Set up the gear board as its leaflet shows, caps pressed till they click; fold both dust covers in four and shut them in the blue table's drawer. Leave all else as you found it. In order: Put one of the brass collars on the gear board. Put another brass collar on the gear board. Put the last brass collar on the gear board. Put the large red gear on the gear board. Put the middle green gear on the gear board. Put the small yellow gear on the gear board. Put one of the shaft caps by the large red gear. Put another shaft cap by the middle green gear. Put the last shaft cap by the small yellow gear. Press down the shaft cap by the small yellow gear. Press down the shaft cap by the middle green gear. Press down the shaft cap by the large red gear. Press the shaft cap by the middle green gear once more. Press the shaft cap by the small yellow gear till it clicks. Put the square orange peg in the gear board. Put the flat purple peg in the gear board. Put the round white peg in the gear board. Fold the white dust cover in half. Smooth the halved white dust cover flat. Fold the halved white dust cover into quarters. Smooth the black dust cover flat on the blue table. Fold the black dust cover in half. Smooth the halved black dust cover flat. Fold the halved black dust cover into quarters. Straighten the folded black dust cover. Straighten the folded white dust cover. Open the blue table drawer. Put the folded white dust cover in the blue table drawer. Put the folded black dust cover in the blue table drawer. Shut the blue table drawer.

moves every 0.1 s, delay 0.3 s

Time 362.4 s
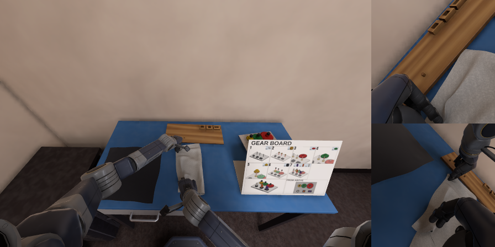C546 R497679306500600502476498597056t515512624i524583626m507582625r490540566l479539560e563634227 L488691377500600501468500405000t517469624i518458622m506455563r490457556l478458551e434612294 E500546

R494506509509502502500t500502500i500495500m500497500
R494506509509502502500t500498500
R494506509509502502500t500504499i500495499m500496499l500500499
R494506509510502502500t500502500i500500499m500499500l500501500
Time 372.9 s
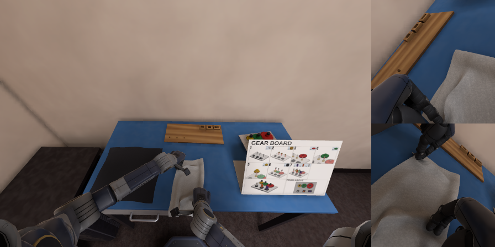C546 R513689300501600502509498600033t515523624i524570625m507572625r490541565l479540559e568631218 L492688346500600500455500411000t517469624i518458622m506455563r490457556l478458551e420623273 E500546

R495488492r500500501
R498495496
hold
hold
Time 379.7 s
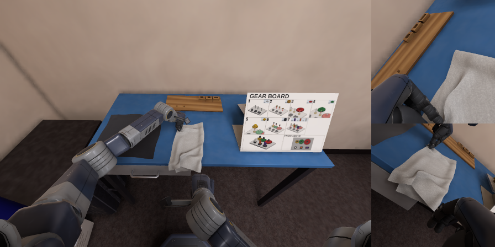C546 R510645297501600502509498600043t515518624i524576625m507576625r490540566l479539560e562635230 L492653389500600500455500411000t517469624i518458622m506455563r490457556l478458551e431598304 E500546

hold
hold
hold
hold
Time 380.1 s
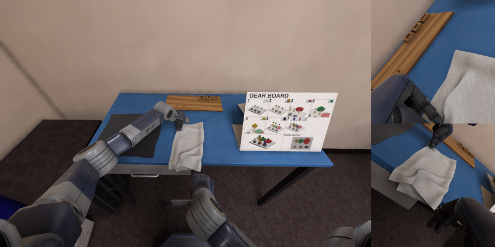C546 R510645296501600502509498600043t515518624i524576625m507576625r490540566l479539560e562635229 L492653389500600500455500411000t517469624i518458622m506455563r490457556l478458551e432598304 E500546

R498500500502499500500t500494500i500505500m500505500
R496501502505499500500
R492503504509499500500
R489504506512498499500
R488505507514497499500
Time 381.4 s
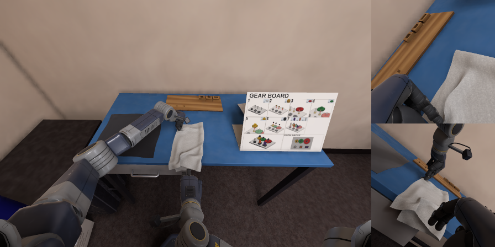C546 R499650305500589545500455589054t515512624i524581625m507581625r490540566l479539560e569633225 L492653389500600500455500411000t517469624i518458622m506455563r490457556l478458551e432598304 E500546

R488508507515498500500
R489509507515498500500
R489509507516499501500
R489508507516499501500
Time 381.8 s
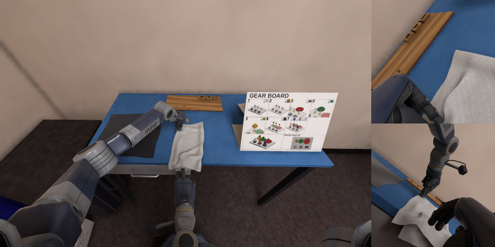C546 R493653310499576565498435576054t515512624i524581625m507581625r490540566l479539560e568633227 L492653389500600500455500411000t517469624i518458622m506455563r490457556l478458551e432598304 E500546

R489509506515499501500
R490509506515499501500
R490509507516499501500
R491509506515499501500
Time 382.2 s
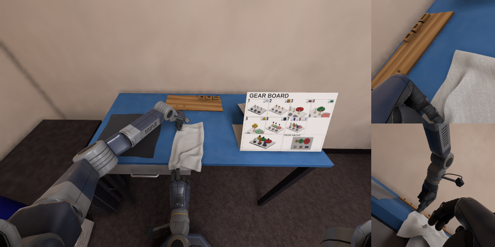C546 R488656314497559581497419559054t515512624i524581625m507581625r490540566l479539560e564635232 L492653389500600500455500411000t517469624i518458622m506455563r490457556l478458551e432598304 E500546

R492508505513499500500
R494506504510500500500
R496503502506500501500
hold
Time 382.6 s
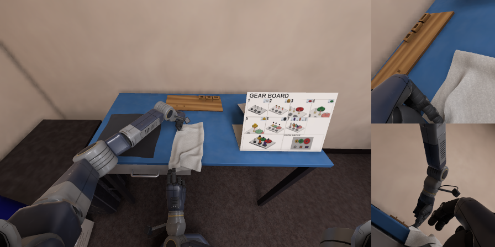C546 R484659317495538592498408538054t515512624i524581625m507581625r490540566l479539560e557636240 L492653389500600500455500411000t517469624i518458622m506455563r490457556l478458551e432598304 E500546

R500500500501500500500
hold
hold
R500500502
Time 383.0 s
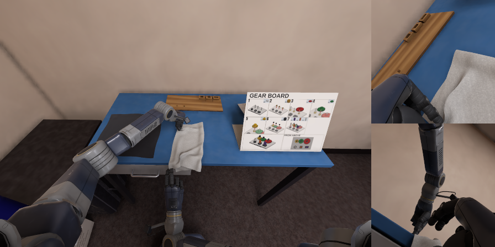C546 R483660318494531595499405531054t515512624i524581625m507581625r490540566l479539560e554636243 L492653389500600500455500411000t517469624i518458622m506455563r490457556l478458551e432598304 E500546

R500502505
R500502510499500500500
R501502515
R501502518
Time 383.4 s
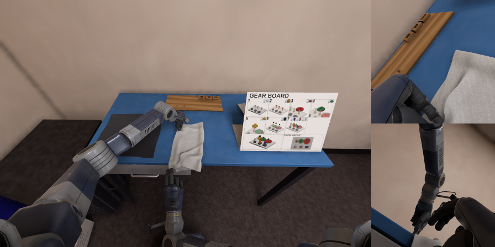C546 R482661319495531595498405531054t515512624i524581625m507581625r490540566l479539560e553636243 L492653389500600500455500411000t517469624i518458622m506455563r490457556l478458551e432598304 E500546

R501501519
R501500518
R500499516
R500499512
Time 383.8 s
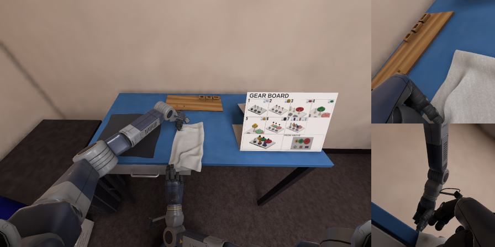C546 R482662326495531595498405531054t515512624i524581625m507581625r490540566l479539560e551636245 L492653389500600500455500411000t517469624i518458622m506455563r490457556l478458551e432598304 E500546

R501499507
R501499503
hold
hold
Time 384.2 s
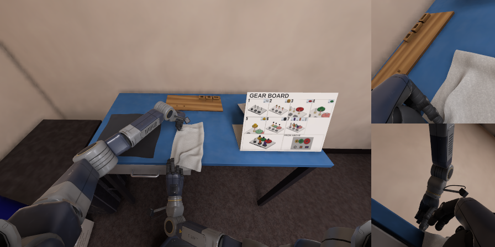C546 R483662333495531595498405531054t515512624i524581625m507581625r490540566l479539560e549636247 L492653389500600500455500411000t517469624i518458622m506455563r490457556l478458551e432598304 E500546

hold
Rt500507500i500495500m500495500
R500499498
Ri500495500m500495500
Rt500504500i500496500m500495500
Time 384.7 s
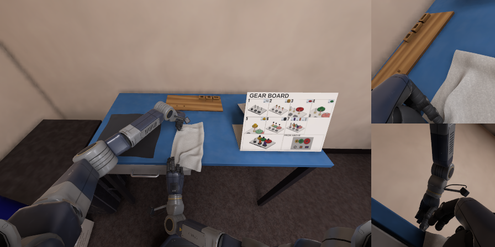C546 R483662334495531595498405531051t515514624i524580625m507580625r490540566l479539560e549636247 L492653389500600500455500411000t517469624i518458622m506455563r490457556l478458551e432598304 E500546

Rt500504500i500496500m500495500
Rt500504500i500496500m500495500
Rt500504500i500496500m500495500
Rt500504500i500496500m500495500
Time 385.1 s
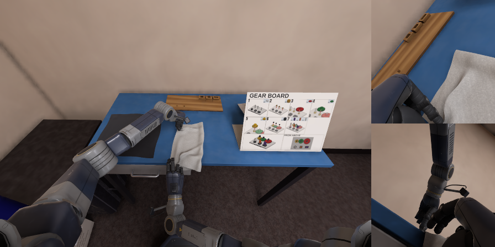C546 R483662333495531595498405531037t515521624i524573625m507573625r490540566l479539560e549636247 L492653389500600500455500411000t517469624i518458622m506455563r490457556l478458551e432598304 E500546

Rt500504500i500496500m500495500
Rt500504500i500496500m500495500
Rt500504500i500496500m500495500
Rt500505500i500496500m500495500
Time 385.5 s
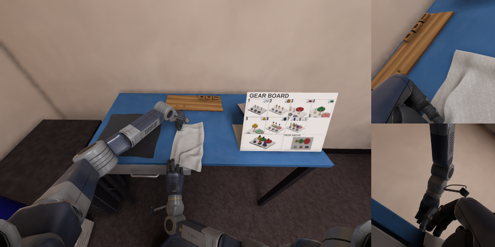C546 R483662333495532595498405531027t515525624i524568625m507567625r490540566l479539560e549636247 L492653389500600500455500411000t517469624i518458622m506455563r490457556l478458551e432598304 E500546

Rt500505500i500496501m500494500
Rt500504500i500496500m500494499
Rt500505500i500494500m500498499
Rt500500499i500493500
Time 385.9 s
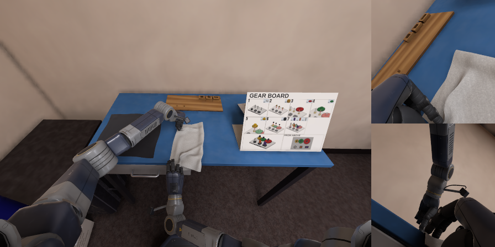C546 R482661333495531595498405531018t515531624i524564626m507564626r490540566l479539560e549636247 L492653389500600500455500411000t517469624i518458622m506455563r490457556l478458551e432598304 E500546

hold
Rt500503499i499496498m499497498
Rt501509498i498493497m499494498r500500499l500501499
Rt501513497i498491497m499492498r500500497l501500497
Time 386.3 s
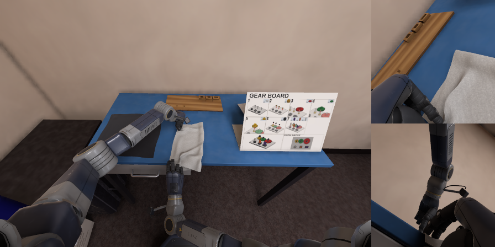C546 R482661333494531595499405531014t515533624i525561627m507563626r490540566l479539560e549636247 L492653389500600500455500411000t517469624i518458622m506455563r490457556l478458551e432598304 E500546

Rt501514496i498490497m500492497l501500497
R501501499r500500497l501500497
Rr500500497l500500497
R502502498i499492497
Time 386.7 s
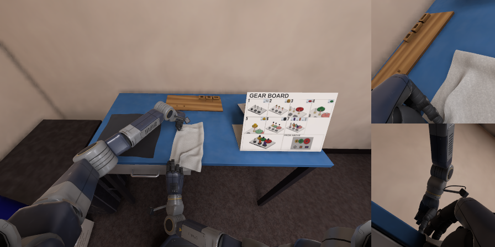C546 R482661333494531595499405531003t516542622i524560626m506561625r490540563l479539557e549636247 L492653389500600500455500411000t517469624i518458622m506455563r490457556l478458551e432598304 E500546

R501501498r500500497l500500498
R501501497t500502500i499494498m499495498l500501498
R501501497t500497501i499496499m499497499r499501498
R501500497t500498501r499502500l500501500
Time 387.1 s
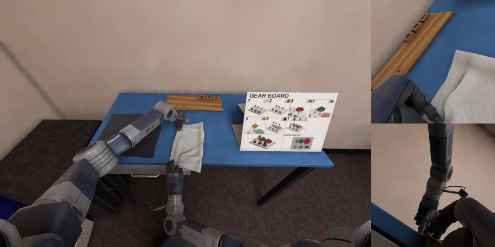C546 R483660333495531595499405531000t516544621i524558625m507560625r491540560l479539554e550636247 L492653389500600500455500411000t517469624i518458622m506455563r490457556l478458551e432598304 E500546

R500499497t501500500i499495499m500496499
R500499497t500502500m500496499
R500499497t500504499i500495499m500496499
R500499497t500506498i500495498m500495498r500500499
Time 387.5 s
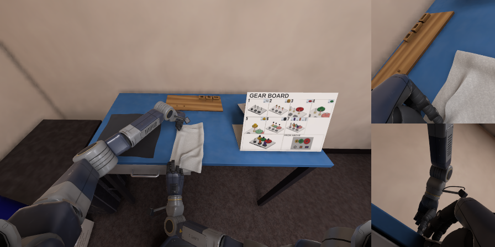C546 R483660332495531595498405531001t516541623i523556625m506559625r490542559l479540553e550636246 L492653389500600500455500411000t517469624i518458622m506455563r490457556l478458551e432598304 E500546

R500499497t501507498i499494498m500494498l500501499
R501498497t501508497m500493498r500501498
R501498497t501508497i499494498l500501498
R500499497t501509497m499493497r500501498
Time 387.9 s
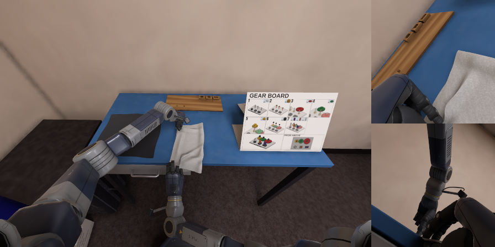C546 R483660331495531595498405531000t516543623i524555625m506558625r490542558l478541553e551636246 L492653389500600500455500411000t517469624i518458622m506455563r490457556l478458551e432598304 E500546

R500499497
Ri498494498
R500499498i498493498
hold
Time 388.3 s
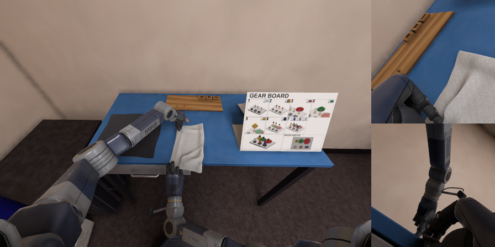C546 R483659331495531595498405531000t516543623i524554625m506557625r490543556l478542551e551636245 L492653389500600500455500411000t517469624i518458622m506455563r490457556l478458551e432598304 E500546

hold
Rt501509496i499493497
hold
hold
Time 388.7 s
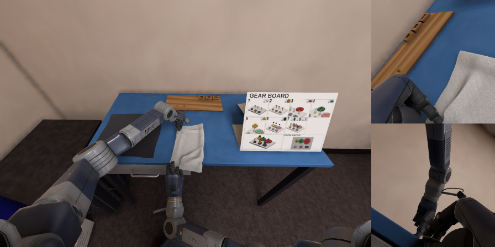C546 R482659331495531595498405531000t515543623i523554625m506557625r490543556l478542551e551636245 L492653389500600500455500411000t517469624i518458622m506455563r490457556l478458551e432598304 E500546

hold
hold
R501496498 L501497499
R501492498499500500500 L501495499
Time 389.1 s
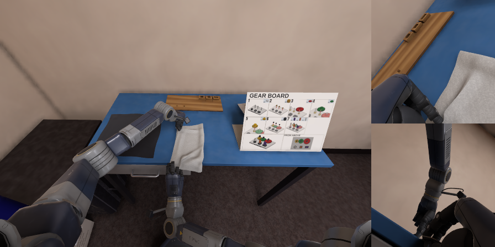C546 R483659331495531595498405531000t515543623i524554625m506557625r490543556l478542551e551636245 L492653389500600500455500411000t517469624i518458622m506455563r490457556l478458551e432598304 E500546

R502486498497499500500 L502492500
R503480497497498500500m500495498 L503490499
R504476497497498500500 L505486499
R505475497497498499500 L506484499
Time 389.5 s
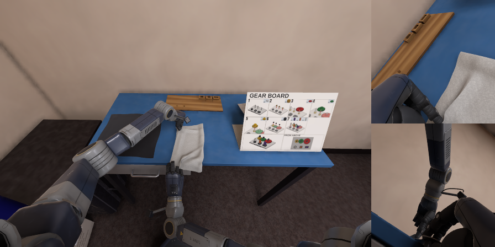C546 R483656330494534594498406534000t516543622i524554625m506555624r490543556l478542551e553636243 L492651389500600500455500411000t517469624i518458622m506455563r490457556l478458551e432597304 E500546

R506475497497498499500 L507484499
R506475497497498500500 L507484499
R507474497498498500500 L508484500
R508475497498498500500 L509485499
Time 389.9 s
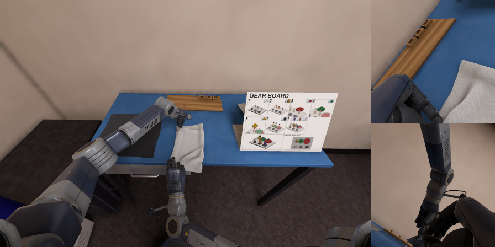C546 R485646330492539592496408538000t516543623i524554625m506555624r490543556l478542551e558636236 L494645389500600500455500411000t518469624i518458623m506455563r490457556l478458551e432595305 E500546

R508476497498498500500 L509485499
R508475498498498500500 L509484500
R509475498498498500500 L509485500
R510476497498498500500 L510486499
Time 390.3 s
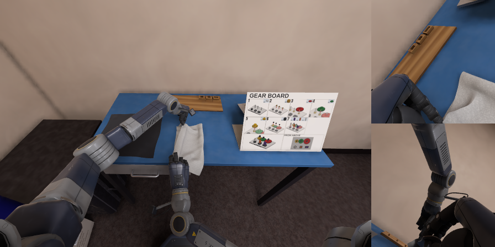C546 R488636329489542590494409542000t516543623i524554625m506555624r490543556l478542551e562635231 L498639389500600500455500411000t518470624i518458623m506455563r490457556l478458551e433592307 E500546

R511477497498498500500 L510486499
R513478497498498500500 L511486500
R515479497498498500500 L512487500e508489505
R516480497498497500500 L512488500
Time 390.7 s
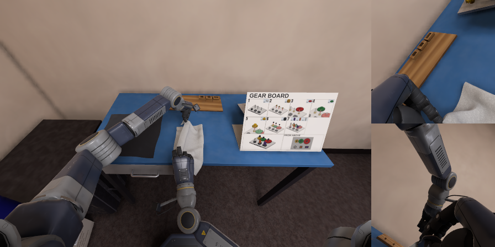C546 R492627329487546588493411545000t516543623i524554625m506555624r490543556l478542551e564634226 L502633389500600500455500411000t518470624i518458623m506455563r490457556l478458551e436590309 E500546

R518484496497497499500 L513489500
R521487496497497499500 L514490500
R523490496497497500500 L514490500
R524493496497497500500 L514491500
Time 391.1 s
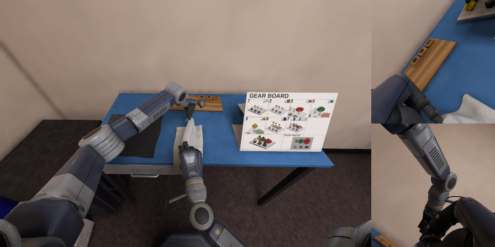C546 R499620329485550585490413549000t516543623i524554625m506555624r490543556l478542551e567632220 L507628389500600500455500411000t518470624i518458623m506455563r490457556l478458551e440586311 E500546

R523495496497497500500 L514492500
R523495496497497500500 L514493501
R524496497498497499500 L515494501
R524497497499497499500 L515496500
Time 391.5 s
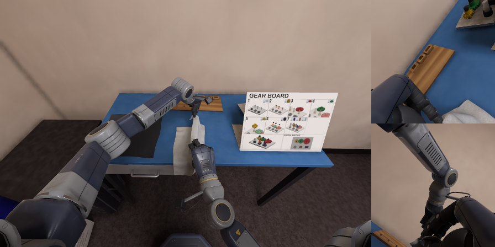C546 R509617329481554582488416553000t516543623i524554625m506555624r490543556l478542551e569629212 L514624389500600500455500411000t518470624i518458623m506455563r490457556l478458551e445583312 E500546

R524499496500497500500 L515498500
R523502496 L515499500
R521506497500498500500 L513499500
R517509498500498500500 L510499500
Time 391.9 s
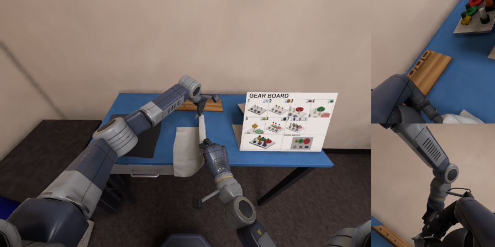C546 R519617328478556580485417554000t516543623i524554625m506555624r490543556l478542551e571625205 L521623389500600500455500411000t519470624i518458623m506455563r490457556l478458551e451581313 E500546

R512508498 L506500501
R508505497500499500500 L502500501
hold
L499499500
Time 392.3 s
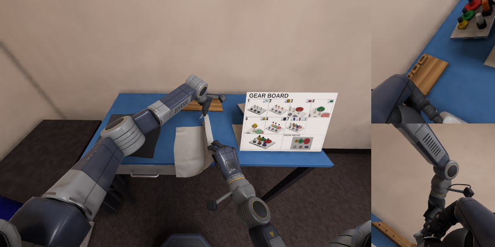C546 R527621328477556579484417554000t516543623i524554625m506555625r490543556l478542551e565623200 L526623389500600500455500411000t519470624i518458623m506455563r490457556l478458551e456580313 E500546

hold
hold
hold
hold
hold
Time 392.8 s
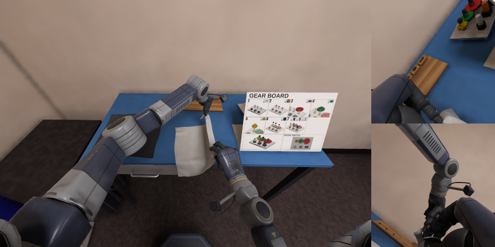C546 R528621328476556579483417554000t516543623i524554625m506555625r490543556l478542551e565623200 L526623389500600500455500411000t519470624i518458623m506455563r490457556l478458551e456579313 E500546

hold
Re503500500
Re507500501
Re508499501
Re507499501
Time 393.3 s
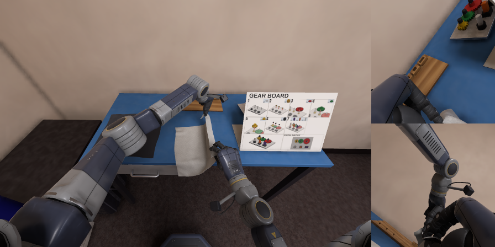C546 R528621328476556579483417554000t516543623i524554625m506555625r490543556l478542551e565623200 L526623389500600500455500411000t519470624i518458623m506455563r490457556l478458551e456579313 E500546

Re506499501
Re505500501
Re504500501
hold
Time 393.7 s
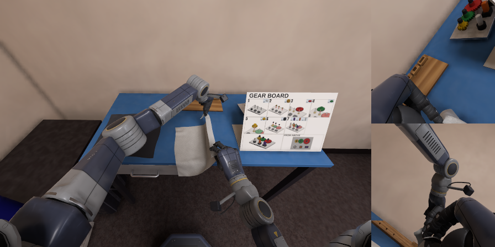C546 R528621328476556579483417554000t516543623i524554625m506555625r490543556l478542551e568622200 L526623389500600500455500411000t519470624i518458623m506455563r490457556l478458551e456579313 E500546

Re504499501
hold
R499500497e502499500 L498501500
R497502497e497500498 L496503499
